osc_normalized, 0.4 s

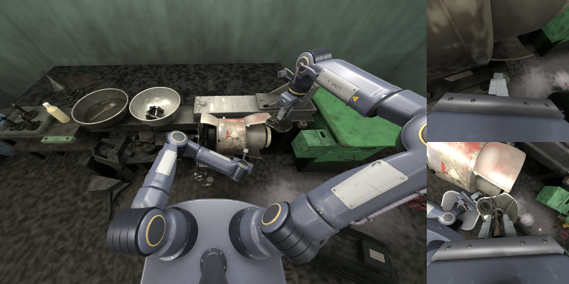R 481 -300 404, 0 0 -100, 54 -84 0, 24. L 431 -184 64, 60 -28 -75, -42 -91 0, 0. Base. Head 0 56. Camera 45 -2 849, 56 0 -83, 0 -100 0

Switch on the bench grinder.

[0.000, 0.000, 0.000, 0.000, 0.000, 0.000, 1.00, 0.019, -0.031, -0.215, 0.000, 0.000, 0.000, 1.00, 0.000, 0.000, 0.000, 0.000, 0.000]
